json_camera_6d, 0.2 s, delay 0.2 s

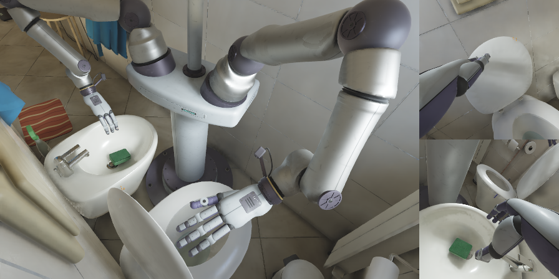R -459 -78 1107, -7 63 77, 67 60 -43, 84, tips 16 1 137, 27 102 138, 6 102 138, -16 102 134. L 9 196 610, -47 54 70, 72 -23 65, 37, tips 61 -114 82, 33 -158 106, 6 -177 101, -22 -160 106. Camera 1380, 6 -62 -78
{"right": {"position": [-0.459, -0.078, 1.107], "rotation": [0.736, -0.490, 0.467, 0.673, 0.604, -0.427], "gripper": 0.084, "thumb": [0.016, 0.001, 0.137], "index": [0.027, 0.102, 0.138], "middle": [0.006, 0.102, 0.138], "ring": [-0.016, 0.102, 0.134]}, "left": {"position": [0.009, 0.196, 0.610], "rotation": [-0.509, -0.814, 0.281, 0.723, -0.227, 0.653], "gripper": 0.037, "thumb": [0.061, -0.114, 0.082], "index": [0.033, -0.158, 0.106], "middle": [0.006, -0.177, 0.101], "ring": [-0.022, -0.160, 0.106]}}

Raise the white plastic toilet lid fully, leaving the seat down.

{"right": {"position": [-0.459, -0.078, 1.107], "rotation": [0.736, -0.490, 0.467, 0.673, 0.604, -0.428], "gripper": 0.084, "thumb": [0.017, 0.001, 0.137], "index": [0.027, 0.102, 0.138], "middle": [0.005, 0.102, 0.137], "ring": [-0.016, 0.103, 0.133]}, "left": {"position": [-0.037, 0.227, 0.569], "rotation": [-0.520, -0.807, 0.279, 0.723, -0.241, 0.647], "gripper": 0.036, "thumb": [0.061, -0.114, 0.082], "index": [0.033, -0.160, 0.105], "middle": [0.005, -0.173, 0.107], "ring": [-0.022, -0.160, 0.106]}}
